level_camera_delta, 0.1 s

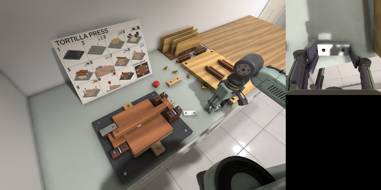R 372 540 378, 0 100 0, 95 0 31, 63. Base. Camera 1444, 2 78 63, 100 -3 0

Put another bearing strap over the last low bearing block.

R497469502500499500491 B500500500
